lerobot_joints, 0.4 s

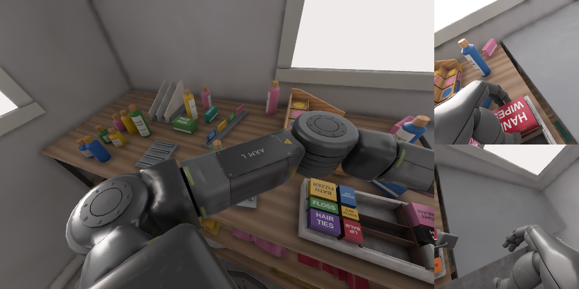R joints 101 58 -58 103 -114 105 -127, 514 -341 282, 0 1 -100, 94 -34 0, 56, tips 15 11 124, 24 82 125, 6 82 125, -10 40 66, -21 39 59. L joints 96 -12 -92 61 50 -85 110, 590 -157 77, 12 -22 -97, -87 -49 0, 50, tips 16 -13 125, 24 -77 125, 6 -78 126, -10 -43 56, -22 -41 51. Torso joints 209. Base. Head 52 40. Camera 109 64 498, 39 60 -70, 78 -62 -10
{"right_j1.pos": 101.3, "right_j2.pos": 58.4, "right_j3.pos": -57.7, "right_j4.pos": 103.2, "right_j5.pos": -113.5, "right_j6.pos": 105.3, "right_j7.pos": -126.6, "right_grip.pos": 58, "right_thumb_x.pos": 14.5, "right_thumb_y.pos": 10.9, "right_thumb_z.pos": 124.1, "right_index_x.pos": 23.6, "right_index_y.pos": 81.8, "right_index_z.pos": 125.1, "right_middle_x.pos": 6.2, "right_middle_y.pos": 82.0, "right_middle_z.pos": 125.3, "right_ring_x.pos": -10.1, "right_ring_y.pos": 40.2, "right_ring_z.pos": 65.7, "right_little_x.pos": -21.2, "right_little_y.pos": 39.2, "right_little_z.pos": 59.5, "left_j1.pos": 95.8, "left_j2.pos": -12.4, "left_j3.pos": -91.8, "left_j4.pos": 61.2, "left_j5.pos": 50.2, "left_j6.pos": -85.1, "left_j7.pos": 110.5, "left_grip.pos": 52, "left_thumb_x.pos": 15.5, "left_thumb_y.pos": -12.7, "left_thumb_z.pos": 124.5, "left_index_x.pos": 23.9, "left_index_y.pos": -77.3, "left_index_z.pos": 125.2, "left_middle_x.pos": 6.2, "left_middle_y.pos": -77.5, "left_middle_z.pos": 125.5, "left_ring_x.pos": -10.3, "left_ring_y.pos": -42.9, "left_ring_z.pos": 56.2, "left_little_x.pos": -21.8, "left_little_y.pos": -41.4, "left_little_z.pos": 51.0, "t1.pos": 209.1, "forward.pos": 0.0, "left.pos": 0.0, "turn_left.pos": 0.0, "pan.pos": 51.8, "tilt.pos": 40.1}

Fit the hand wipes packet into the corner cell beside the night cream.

{"right_j1.pos": 101.3, "right_j2.pos": 58.4, "right_j3.pos": -57.6, "right_j4.pos": 103.2, "right_j5.pos": -113.5, "right_j6.pos": 105.3, "right_j7.pos": -126.5, "right_grip.pos": 58, "right_thumb_x.pos": 14.6, "right_thumb_y.pos": 10.9, "right_thumb_z.pos": 124.1, "right_index_x.pos": 23.6, "right_index_y.pos": 82.0, "right_index_z.pos": 125.1, "right_middle_x.pos": 6.2, "right_middle_y.pos": 82.0, "right_middle_z.pos": 125.2, "right_ring_x.pos": -10.2, "right_ring_y.pos": 40.1, "right_ring_z.pos": 65.8, "right_little_x.pos": -21.5, "right_little_y.pos": 39.2, "right_little_z.pos": 58.8, "left_j1.pos": 95.1, "left_j2.pos": -12.5, "left_j3.pos": -92.2, "left_j4.pos": 61.1, "left_j5.pos": 49.7, "left_j6.pos": -84.6, "left_j7.pos": 110.8, "left_grip.pos": 36, "left_thumb_x.pos": 16.1, "left_thumb_y.pos": -25.7, "left_thumb_z.pos": 123.4, "left_index_x.pos": 22.8, "left_index_y.pos": -70.6, "left_index_z.pos": 124.6, "left_middle_x.pos": 6.0, "left_middle_y.pos": -71.7, "left_middle_z.pos": 124.4, "left_ring_x.pos": -10.6, "left_ring_y.pos": -42.5, "left_ring_z.pos": 55.7, "left_little_x.pos": -21.4, "left_little_y.pos": -41.4, "left_little_z.pos": 50.9, "t1.pos": 209.1, "forward.pos": 0.0, "left.pos": 0.2, "turn_left.pos": 0.0, "pan.pos": 51.7, "tilt.pos": 40.1}
